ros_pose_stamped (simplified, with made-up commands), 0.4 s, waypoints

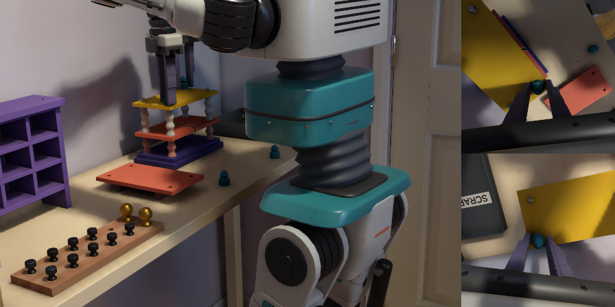R 603 -179 184, 0 0 -100, 17 99 0, 34. L 490 -12 185, 0 0 -100, -94 35 0, 34. Base. Camera -673 1049 510, 64 -71 -29, -75 -66 -4
right_pose: {position: {x: 0.6030, y: -0.1793, z: 0.1844}, orientation: {x: -0.083, y: -0.997, z: 0.000, w: 0.001}}
right_gripper: {position: 0.0337}
left_pose: {position: {x: 0.4897, y: -0.0123, z: 0.1854}, orientation: {x: 0.571, y: -0.821, z: 0.000, w: 0.002}}
left_gripper: {position: 0.0339}
base: {forward: 0.0000, left: 0.0000, turn_left: 0.000}

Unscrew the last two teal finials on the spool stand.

right_pose: {position: {x: 0.6032, y: -0.1793, z: 0.1845}, orientation: {x: -0.499, y: -0.867, z: -0.001, w: 0.000}}
left_pose: {position: {x: 0.4894, y: -0.0122, z: 0.1846}, orientation: {x: 0.163, y: -0.987, z: 0.002, w: 0.001}}
base: {forward: 0.0001, left: 0.0000, turn_left: 0.000}
